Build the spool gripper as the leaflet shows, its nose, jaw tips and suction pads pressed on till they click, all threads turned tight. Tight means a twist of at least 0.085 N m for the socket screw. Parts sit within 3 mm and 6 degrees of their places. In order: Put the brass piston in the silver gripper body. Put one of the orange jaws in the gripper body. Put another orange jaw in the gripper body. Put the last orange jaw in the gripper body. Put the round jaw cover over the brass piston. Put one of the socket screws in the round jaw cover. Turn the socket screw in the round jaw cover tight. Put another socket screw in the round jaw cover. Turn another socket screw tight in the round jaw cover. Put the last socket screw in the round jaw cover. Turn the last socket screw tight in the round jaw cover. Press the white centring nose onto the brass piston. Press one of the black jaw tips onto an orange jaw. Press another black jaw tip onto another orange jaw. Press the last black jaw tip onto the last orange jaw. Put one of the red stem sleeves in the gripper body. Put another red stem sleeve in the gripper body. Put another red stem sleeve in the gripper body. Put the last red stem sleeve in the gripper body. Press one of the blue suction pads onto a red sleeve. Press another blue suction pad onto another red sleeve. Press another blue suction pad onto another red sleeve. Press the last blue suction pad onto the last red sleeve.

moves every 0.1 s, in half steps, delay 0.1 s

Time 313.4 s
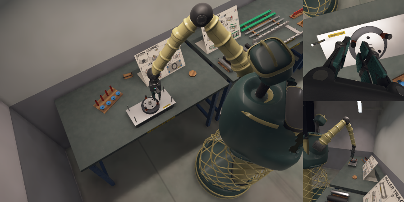C556 R479818470502599486400501499025e549664484

hold
hold
hold
hold
R500498497 B500500501
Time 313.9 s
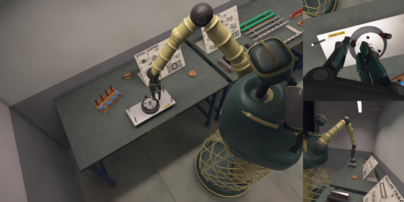C556 R479818470502599486400502499025e549664484

B500500508
B500500518
B500500528
R498502496 B500500536
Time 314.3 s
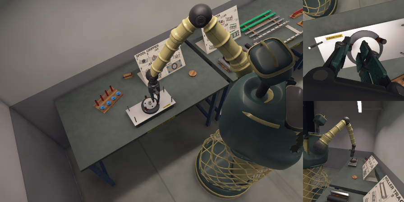C556 R475818463502599486400502494025e545664480

B500500545
R500500497 B500500553
B500500561
B500500566
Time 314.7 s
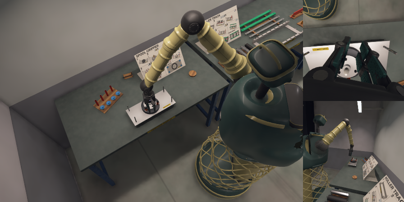C556 R468818442504599487402502481025e536664470

R500498497 B500500572
B500500576
R501500498 B500500579
B500500581
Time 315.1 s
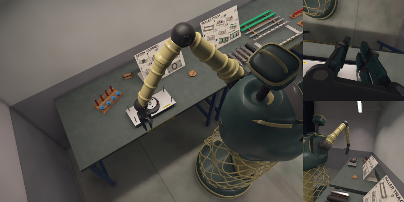C556 R461818400507599488410502457025e519664442

R501500498 B500500581
B500500582
B500500581
B500500578
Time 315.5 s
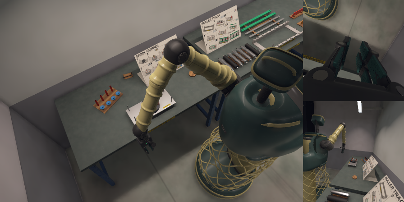C556 R465818359510599490423502437025e511664414

B500500573
B500500568
B500500562
B500500556
